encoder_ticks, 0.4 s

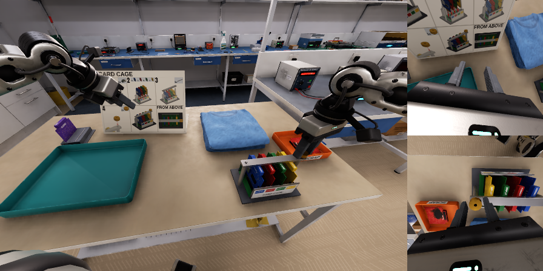R joints 96 42 -90 96 -85 93 -165, 469 -189 145, 0 0 -100, -61 79 0, 36. L joints 125 87 -110 113 -96 69 23, 462 398 225, 58 -5 -81, -8 -100 0, 44. Torso joints 360. Base. Head 16 40. Camera 122 23 443, 74 20 -64, 27 -96 0
3135,2531,1023,3137,1078,3109,175,36,3468,3038,796,3339,956,2837,2312,44,360,0,0,2048,2225,2504

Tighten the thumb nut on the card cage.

3134,2531,1023,3137,1077,3108,175,0,3468,3038,796,3339,956,2837,2312,44,360,0,0,2048,2224,2504
